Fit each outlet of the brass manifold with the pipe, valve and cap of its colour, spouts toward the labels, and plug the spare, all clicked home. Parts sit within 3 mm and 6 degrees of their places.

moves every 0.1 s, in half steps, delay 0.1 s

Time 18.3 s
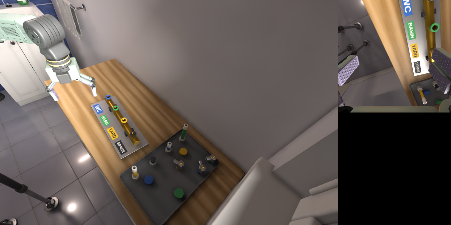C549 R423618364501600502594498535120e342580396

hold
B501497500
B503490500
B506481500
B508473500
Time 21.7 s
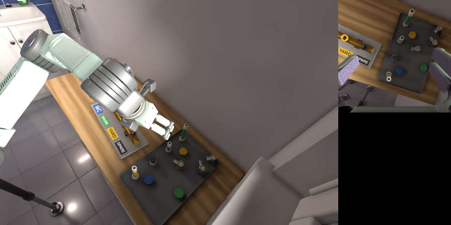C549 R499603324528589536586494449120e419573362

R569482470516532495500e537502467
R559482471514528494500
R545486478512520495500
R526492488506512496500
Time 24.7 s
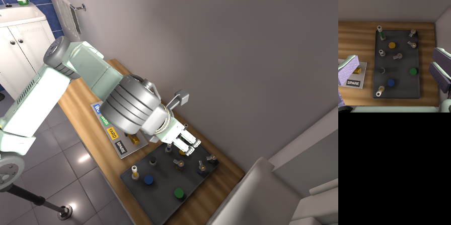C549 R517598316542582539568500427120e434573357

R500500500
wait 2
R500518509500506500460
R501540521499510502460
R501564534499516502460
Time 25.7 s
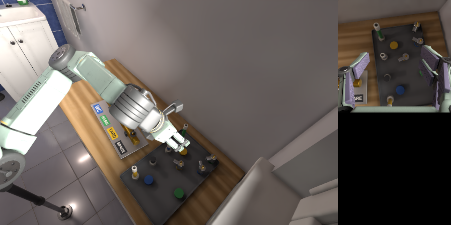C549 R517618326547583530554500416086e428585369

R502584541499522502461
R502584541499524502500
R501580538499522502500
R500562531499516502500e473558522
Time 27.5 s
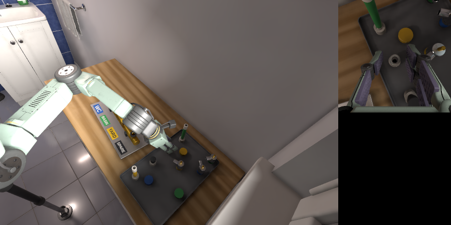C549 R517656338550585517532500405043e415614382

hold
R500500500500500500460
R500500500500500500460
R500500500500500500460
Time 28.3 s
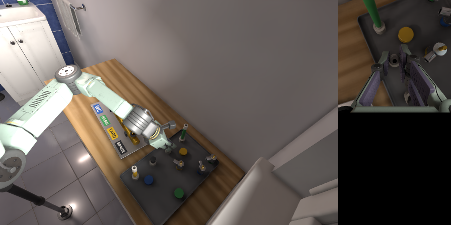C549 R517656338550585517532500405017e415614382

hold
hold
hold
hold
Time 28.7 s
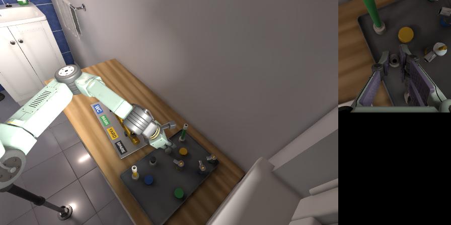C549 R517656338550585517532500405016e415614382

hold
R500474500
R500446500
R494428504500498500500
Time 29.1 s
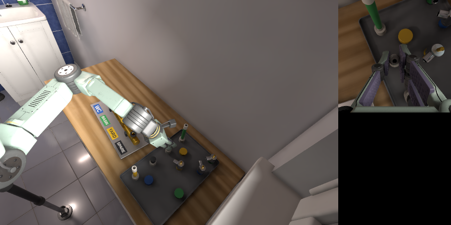C549 R517652338550585517532500405016e415613382

R483424512500496500500
R456436530500490500500
R430452546500484500500
R416466556500482500500
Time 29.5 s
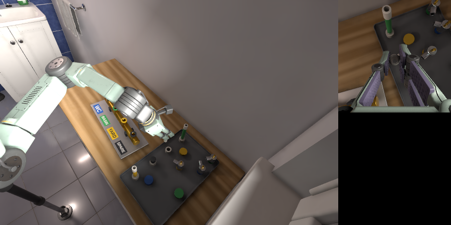C549 R511638342550585520537500407016e410605382

R411472561500480500500
R412476559499480502500
R410480560499478502500
R410484560499478502500
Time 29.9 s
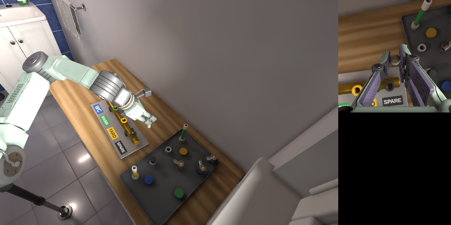C549 R491631355547585526550499413016e390604384

R406490563500480500500e406518491
R405494564502480501500
R409498562501478503500
R409502562499478502500
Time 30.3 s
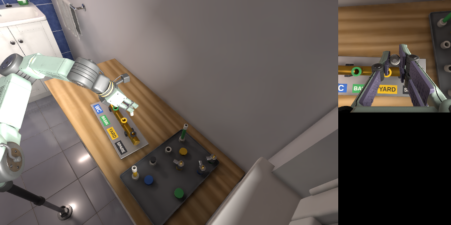C549 R474629367543584532561499421016e369607382

R409506562500480500500
R407508561500480500500
R407510561499478502500
R409514562499478502500
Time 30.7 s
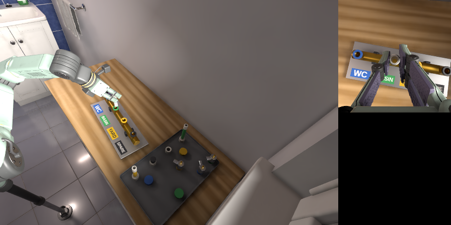C549 R451630382536585539574499433016e349613376

R413514557502480501500
R430512546502484501500
R453508532499490502500e469520478
R476504517499494502500e488514492
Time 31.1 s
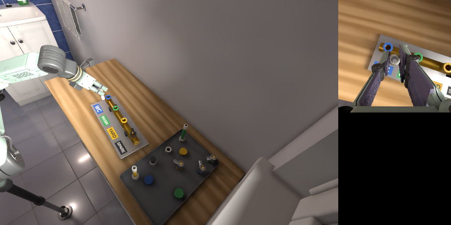C549 R434633393531585543582499443016e334619367

Re496504498
hold
hold
hold
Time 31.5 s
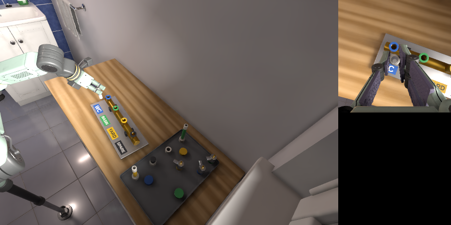C549 R432633394530585544583500444016e333621366

hold
R512502517
R522504536
R524510541
R519516534
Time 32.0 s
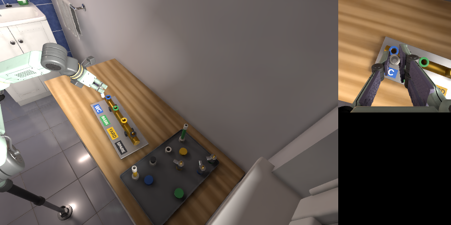C549 R434634397530585544583500444016e335620367

R513518520
R506518510
R503518504
R500520500
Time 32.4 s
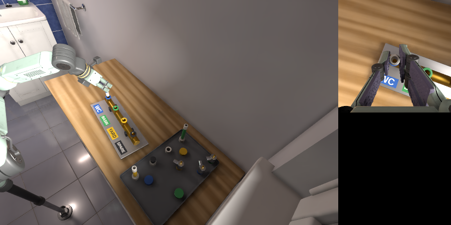C549 R438638403530585544583500444016e337622369

R500524500
R500530500
R502536501
R500534500
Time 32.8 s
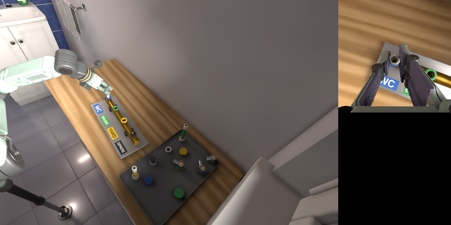C549 R438643403529585544583500444016e336625368

R500530500497500501500
R502540501
R502540501
hold
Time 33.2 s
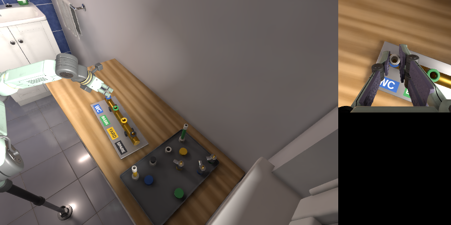C549 R438645403530584545583500444016e336627368

hold
R502524501
R502510501496500503500
R502502501
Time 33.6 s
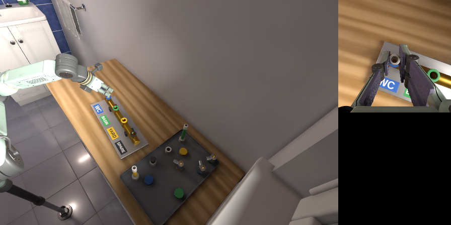C549 R438645403530584545583500444016e336627368

R500496500
hold
hold
R500494500500500500526
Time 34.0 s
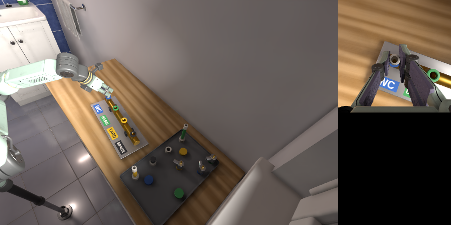C549 R438645403530585544583500444016e336626368

hold
hold
hold
R500502500
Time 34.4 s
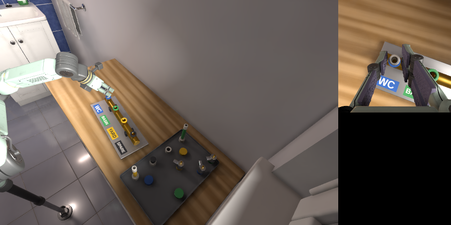C549 R438644403530585544583500444030e336626368

hold
hold
hold
R487490480
R476476459
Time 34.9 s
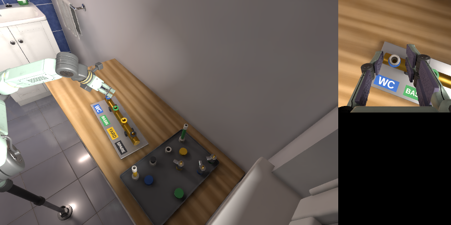C549 R438644403530585544583500444042e336626368

R479466438500504500500
R497464429499508502500
R534472428499512502500
R568480431500516500500
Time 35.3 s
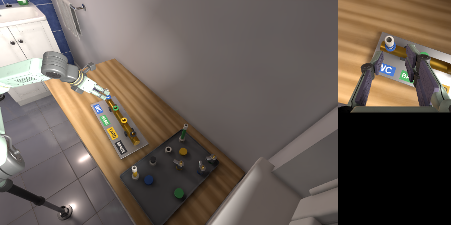C549 R434638391531585544582500442042e333622366

R586484436498518499500
R590484440498518499500
R591486447500518500500
R594486451500518500500e597470539
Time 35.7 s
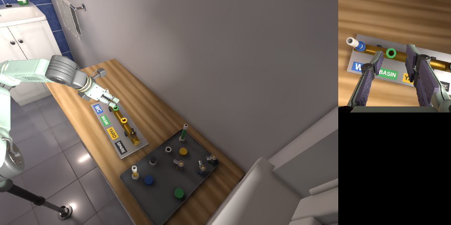C549 R449634379535585540575500434042e348613375

R596486456500518500500
R598486462500520500500
R599486467499518497500
R604486471499518497500
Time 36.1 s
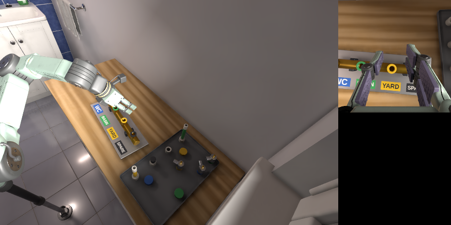C549 R472630367540585534564501423042e369606382

R605488479501518498500
R606488481501520498500
R607488482501520498500
R604488485500518500500
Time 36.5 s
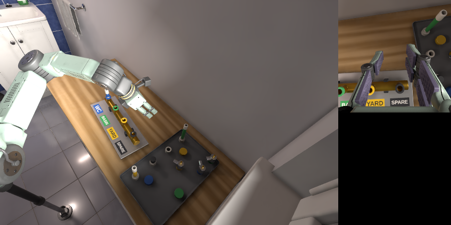C549 R495628362545585528553500415042e390602384

R602492484501516498500
R600500483501514498500
R597508479499512497500
R588518477499510497500
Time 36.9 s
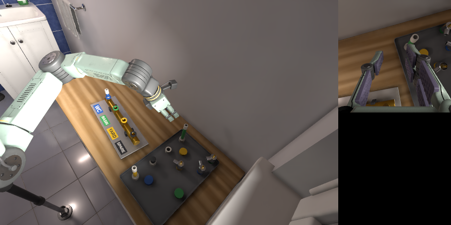C549 R517626358547585522542501409042e410600381

R567520482501506498500
R547518487501504498500
R523510494
R507504499
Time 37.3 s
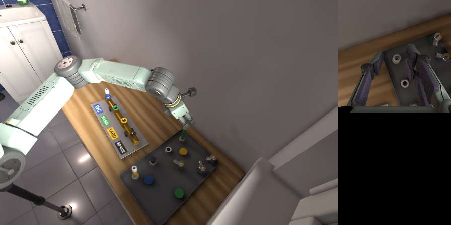C549 R533630354549585520537500407042e423601377

hold
hold
R498520499
R499538497e499526506
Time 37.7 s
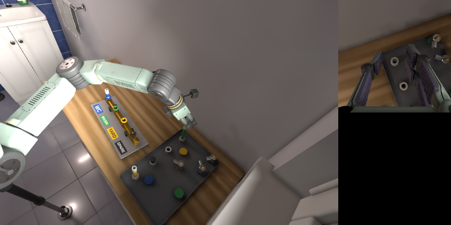C549 R534630353549585520537500407042e424601377

R500550500
R500548500
R500538500
R500526500
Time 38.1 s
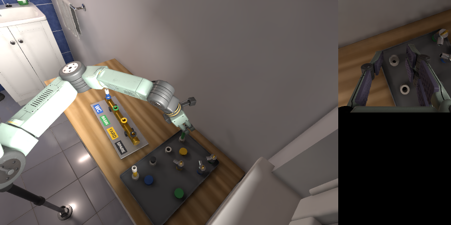C549 R534641353549585520537500407042e423607378

R499514502
hold
hold
R501500498500500500460
R501500498500500500460
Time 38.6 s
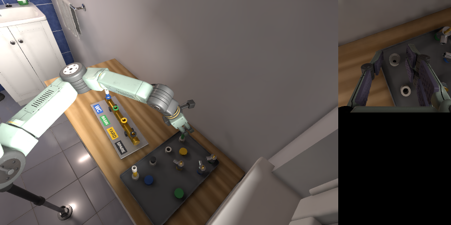C549 R534643353549585520537500407042e423609379

R500500500500500500460
R500500500500500500462
hold
R500500500
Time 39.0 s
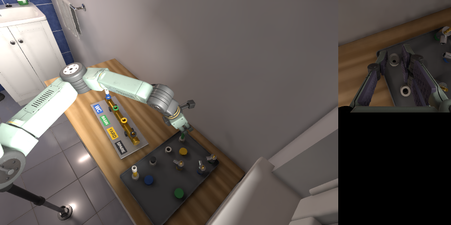C549 R534643353549585520537500407022e423608379

hold
hold
hold
hold
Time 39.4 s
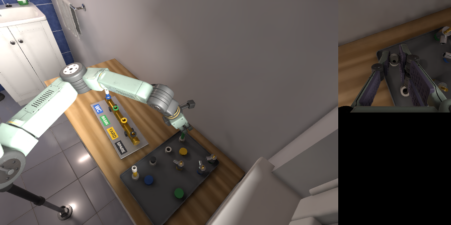C549 R534643353549585520537500407016e423608379

hold
hold
R500474500
R499446502
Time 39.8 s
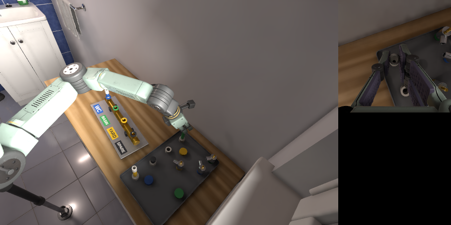C549 R534643353549585520537500407016e423608379

R492426503500498500500
R478424504500494500500
R446432513500488500500
R417450523500484500500
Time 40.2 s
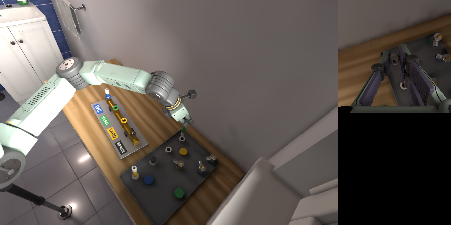C549 R532629354549585521539500408016e422601377

R402464527499482502500
R394470528501480503500
R394478528501480503500
R392484529499478502500e414498511
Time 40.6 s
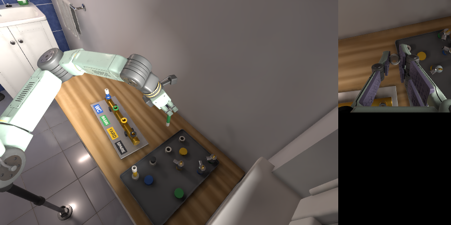C549 R512620359546584527550500414016e406596381

R392488529499478502500e413506508
R394494529499480502500
R391500530499478502500
R392506529499478502500
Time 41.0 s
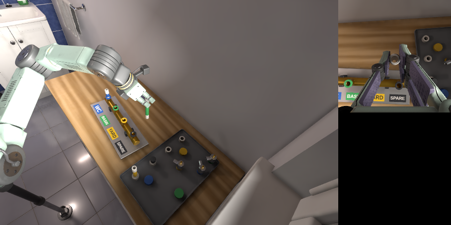C549 R488617365542584534563500422016e386597382

R390510528499480502500e391500481
R389512529499478502500e381492470
R392514529499478502500
R395516526499480502500
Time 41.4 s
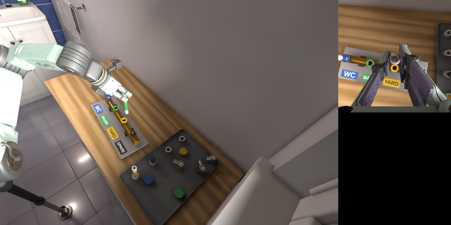C549 R465618371536584540574500433016e364597378

R416516521499484502500
R441512515500488500500e442504469
R470506510e467492477
hold
